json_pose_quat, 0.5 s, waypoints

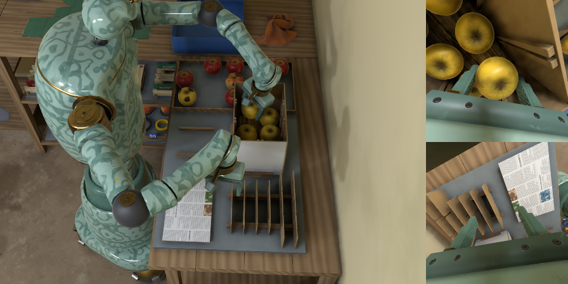R 450 -319 203, -1 1 -100, -99 17 1, 78. L 532 69 128, -20 14 -97, -65 72 24, 69. Base. Camera 483 -1120 1454, -5 61 -79, 100 5 -2
{"right": {"position": [0.450, -0.319, 0.203], "rotation": [0.000, -0.645, 0.764, 0.005], "gripper": 0.078}, "left": {"position": [0.532, 0.069, 0.128], "rotation": [0.068, 0.358, -0.926, -0.104], "gripper": 0.069}, "base": [0.000, 0.000, 0.000]}

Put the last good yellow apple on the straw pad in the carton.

{"right": {"position": [0.449, -0.319, 0.203]}, "left": {"position": [0.517, 0.084, 0.063], "rotation": [0.081, 0.353, -0.924, -0.121], "gripper": 0.067}}
